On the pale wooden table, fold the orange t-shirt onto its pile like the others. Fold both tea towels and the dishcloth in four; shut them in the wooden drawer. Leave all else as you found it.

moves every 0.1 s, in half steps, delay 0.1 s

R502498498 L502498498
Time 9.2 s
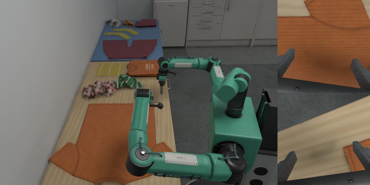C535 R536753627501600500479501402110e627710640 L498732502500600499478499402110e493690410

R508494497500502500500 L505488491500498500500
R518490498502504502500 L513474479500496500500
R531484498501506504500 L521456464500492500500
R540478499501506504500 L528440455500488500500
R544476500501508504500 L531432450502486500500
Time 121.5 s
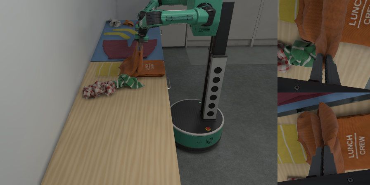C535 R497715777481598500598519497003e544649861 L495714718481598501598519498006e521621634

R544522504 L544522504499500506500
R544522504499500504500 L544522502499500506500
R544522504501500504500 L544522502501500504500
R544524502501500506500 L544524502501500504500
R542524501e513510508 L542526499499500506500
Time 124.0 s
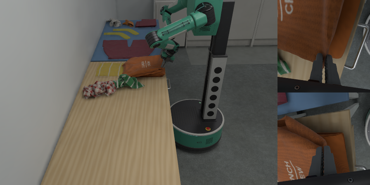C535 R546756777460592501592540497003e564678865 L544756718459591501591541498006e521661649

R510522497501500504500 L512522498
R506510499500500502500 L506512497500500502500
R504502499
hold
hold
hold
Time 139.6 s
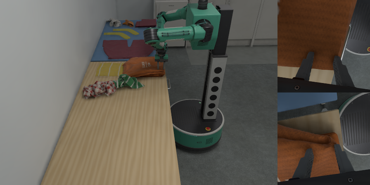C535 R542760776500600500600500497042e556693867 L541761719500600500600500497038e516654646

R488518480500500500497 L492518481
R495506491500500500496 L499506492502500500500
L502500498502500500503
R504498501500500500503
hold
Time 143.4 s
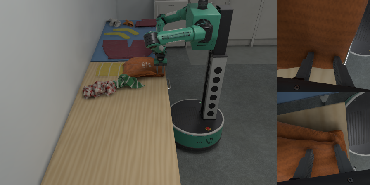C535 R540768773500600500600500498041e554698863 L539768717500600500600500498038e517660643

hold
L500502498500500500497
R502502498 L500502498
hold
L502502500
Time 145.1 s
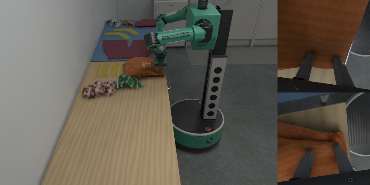C535 R540769773500600500600500498041e554698863 L539769717500600500600500497038e517661643

R502502500 L502504500500500500497
hold
R502502498
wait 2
L502500498
L502500498500500500503
hold
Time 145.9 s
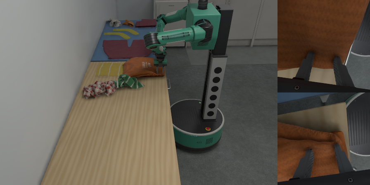C535 R540770773500600500600500498041e554698863 L539770717500600500600500497038e517661644

hold
L502502498500500500497
hold
R502502500
hold
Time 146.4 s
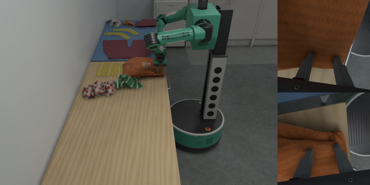C535 R540770773500600500600500498041e554698863 L539770717500600500600500497038e517661643

L502502498
R500502498 L502504498
L502504498500500500503
R502502498
R502502500
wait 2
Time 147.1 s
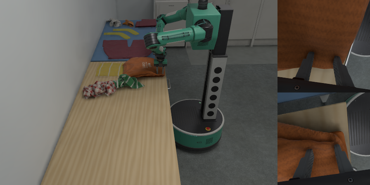C535 R540770773500600500600500498041e554698863 L539770717500600501600500497038e517662643

hold
L502502500498500500497
hold
L502500500500500500500
L502500498
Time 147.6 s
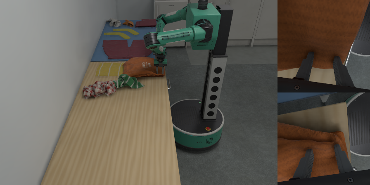C535 R540770773500600500600500498041e554698863 L539770717500600500600500497038e517662644

hold
R502502498500500500493 L502502498500500500496
R500502500 L500502500
R498502500500500500490 L496504499500500500493
R496502499 L496504499
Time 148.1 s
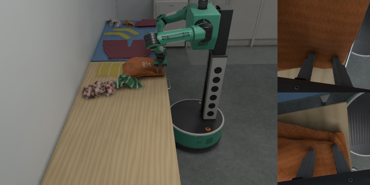C535 R540770773499600500600501498030e554698863 L539770717500600500600500497027e517662644

R494502499500500500492 L496502498500500500495
R494502499 L496502498
R494502499500500500495 L494502499500500500493
R494502499 L494504499
R494504499500500500493 L494502499500500500494
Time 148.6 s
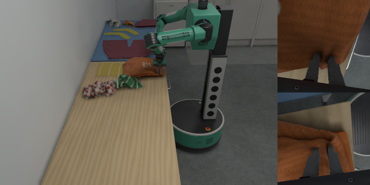C535 R538771773499600500600501497017e554698863 L537770717500600500600500497016e517661643

R494502499 L494502499
R494502499500500500497 L494504499500500500497
R494502499 L494504499
R494502499 L494502499
R494502499 L496502499
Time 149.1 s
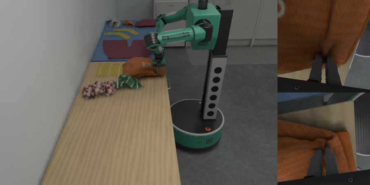C535 R537771773500600500600500497007e554698863 L535770717500600501600500497008e517661643

R496504499 L498504498
L498504498
R498502500
hold
hold
R498504500
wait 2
L500504500
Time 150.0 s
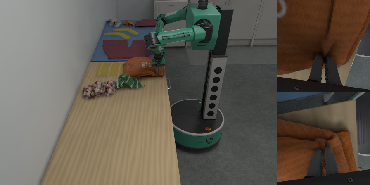C535 R536771773500600500600500497007e554698863 L535771717500600501600500497008e517661643

hold
hold
hold
hold
hold
hold
L500504498
hold
hold
hold
hold
hold
hold
hold
hold
hold
hold
hold
hold
hold
hold
hold
hold
R498504502
hold
hold
hold
hold
hold
R500502500
hold
R498504500
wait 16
R500488500 L500492498e504508488
R498472500 L500476498e508510473
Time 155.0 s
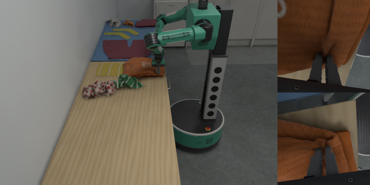C535 R536771773500600500600500497007e554698863 L535770717500600501600500497008e517661643

R496454499 L498458498e507494475
R498440500500500500495 L499444496498500500500
R500434500 L499434496
R500436500 L499436496
R498434498 L497436496
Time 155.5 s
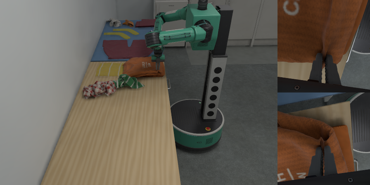C535 R535757774500600499600500497004e552693864 L533757716500600500600500497007e519657637

R497436496 L496438498
R496436498e484464496 L497438496e507456489
R497436496 L497436496
R497436496 L497436496
R497438496 L497438496
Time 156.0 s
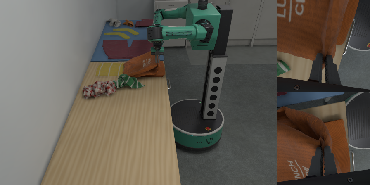C535 R533740773499600500600500497004e549685865 L532740715500600500600500497007e522645633

R495436495502498500500 L495436495
R495436493 L494436497
R495436495 L495436495e516462488
R497438496 L497438496e517458490
R499450496 L498450498e513472492
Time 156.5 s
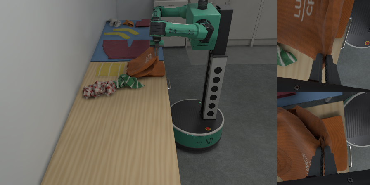C535 R531723772500600500600500498004e545677863 L530723714500600500600500497007e526635629

R500466498 L500466498
R498480498 L500482498
R500494498
hold
hold
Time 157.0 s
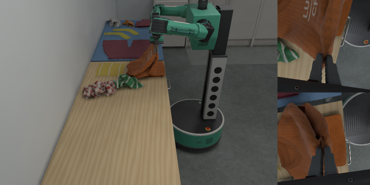C535 R531717771500600500600500498004e543673862 L529718714500600500600500497007e528630627

hold
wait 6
R502484498 L502484498
R502468498 L502468498
R504450497500500500500 L504450497
R506440497 L504440497
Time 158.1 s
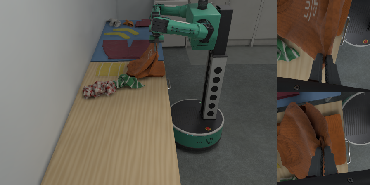C535 R531713771500600500600500498004e543671862 L529713714500600500600500497007e529629626

R508436497 L507436495
R508436497e493460495 L509436495e521466491
R509436495e496440498 L509436495e515478496
R511436495500500498500e498436498 L510436497500500502500e519472490
R513436496e500450498 L513438496e523466491
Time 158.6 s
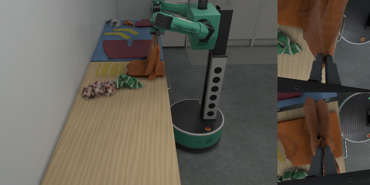C535 R532696770500600500600500498004e541660861 L531696713500600500600500497007e534621623

R515438496e498460498 L515438496500500500495
R517438496e504442499 L517438496
R519438496500500500500e508438499 L519438496
R523438497e506454497 L523440497
R529442496e503464494 L527442497
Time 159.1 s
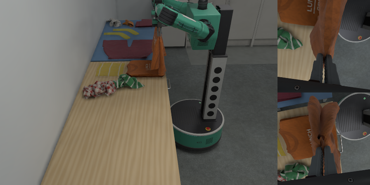C535 R536680769500600500600500497004e542645860 L535680712500600500600500497005e540613620

R541458495 L539458495
R551476495 L553476495
R559490496 L561492496
R563500498 L563502496
R551516498 L551516498
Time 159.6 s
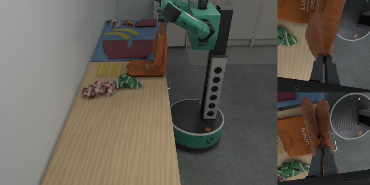C535 R548672768500600500600500497004e543637858 L547672711499600500600501497005e545607619

R534532498 L534530500
R514546500 L514546500e487510506
R496554499 L496556499e483518508
R476552501 L478552499e479526505
R462542501 L462542501
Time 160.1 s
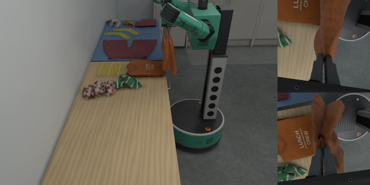C535 R553683768501600500600499497004e542641859 L551684711500600500600500497005e543609621

R452534500 L452534500
R448530499 L448528499
R448526499 L446526499
R447526501e499518504 L445528501e486522502
R449530502 L447528501
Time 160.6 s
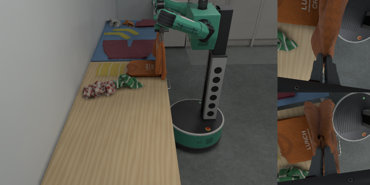C535 R539692768501600500600499497004e541650860 L537693711500600500600500497005e538617621

R449532502500500500500 L449530502500500500500
R452534500500500498500 L452532500500500498500
R452534500500500498500 L452536500500500498500
R454536500500500498500 L454536500500500498500
R454536500498500498500 L454536500500500498500
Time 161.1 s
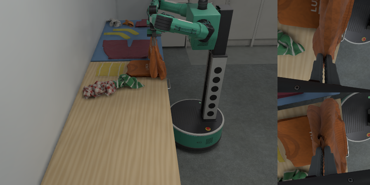C535 R525702769503600500600497497004e540656860 L523702711502600500600498497005e534624622

R454538500498500498500 L454538500500500498500e482524512
R454538500500500498500 L454538500500500498500
R456538500500500498500 L454538500500500498500
R454538500500500498500 L456538500500500498500
R456538500500500498500 L456536500500500498500
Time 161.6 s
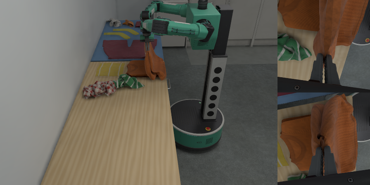C535 R512713769506600500600494497004e538662857 L510713712505600500600495497005e529631625

R456538500500500498500 L454538500500500498500
R456538500500500498500e488514482 L456538500501500496500
R454538500500500498500 L456538500
R456538500498500498500 L456538500500500498500
R458540501498500498500 L456540500500500498500
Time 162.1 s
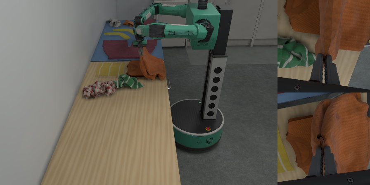C535 R499724769509600500600491497004e536667853 L497724712508600500600492497005e525639629

R458540501500500498500 L456538500500500498500
R456538500500500498500 L456538500500500498500
R456540500500500498500e487534472 L456540500
R456540500500500498500e487530472 L456540500500500498500e484530532
R458542501500500498500 L458540501
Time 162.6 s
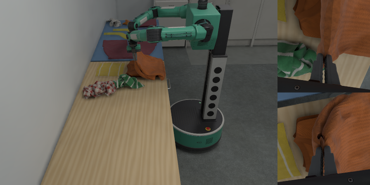C535 R487736770512599500599488497004e533673848 L485735712511599500599489497005e521647634

R458540501500500498500 L458540501498500498500
R460542501500500498500 L460542499498500498500
R460542501500500498500 L458542499500500498500
R462544501500500498500 L460544501500500498500
R464546499498500498500 L462544501500500498500
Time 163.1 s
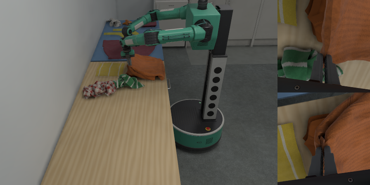C535 R475747770515599500599485497004e529679840 L473747712514599499599486497005e517656642

R464546499498500498500 L462546501500500498500
R464544499500500498500 L464544499500500498500
R474536499500500498500 L474536499500500498500
R484524500500500498500 L486526498500500498500
R494512501 L494512499
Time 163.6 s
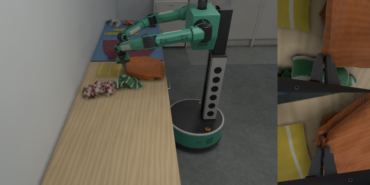C535 R466759770518598499598482498004e526685830 L463759713517599499599483497005e515667651

hold
hold
hold
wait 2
R502496500
hold
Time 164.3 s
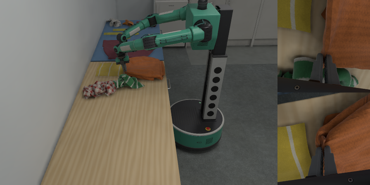C535 R465760770518598499598482498004e526686829 L463760713517599499599483497005e515668653

hold
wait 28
R502496500500500502511 L502496498500500502510
R502494500501500504526 L504496499501500504525
R502494500501500506500 L504496501501500504500
R502494498 L504496501499500504500
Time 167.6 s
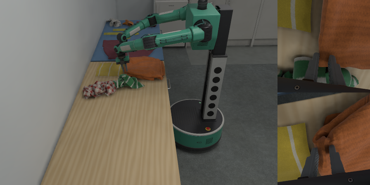C535 R465760771516599500599484497030e526686829 L463759713516599500599484497029e515668652

R502496500499502504500e496494498
hold
R502498500500500500500
R502498498
hold
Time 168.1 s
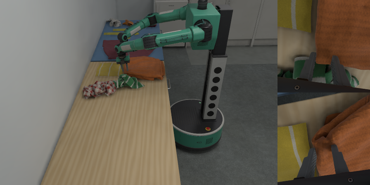C535 R465759771514599499599486497030e527685831 L463759713514599499599486497030e515667651

hold
hold
R502484500499500504500 L502484500501500504500
R498470502501500510504 L500470500501500510504
R493456505502500518500 L494458503502500516500
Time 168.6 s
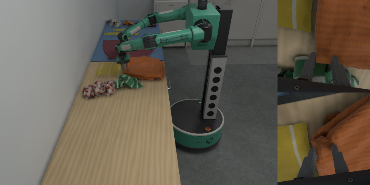C535 R465758771512599499599488497032e527684831 L463757713512599500599488497030e515666651

R489456509501500520500 L489456509501500520500
R478474515500500516500 L477472521500500516500
R467494520 L468494532
R461510519 L462510542
R459514517 L462514543
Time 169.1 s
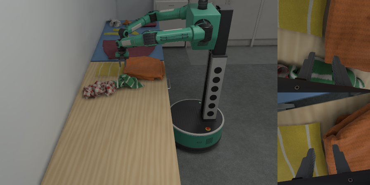C535 R459751774500600500600500497034e528680836 L457751718500600500600500497034e515661651

R465518518 L467518540
R474524517 L471524535
R482538512 L481538524
R491550507e497522475 L493550511
R498558504e499526476 L498558504
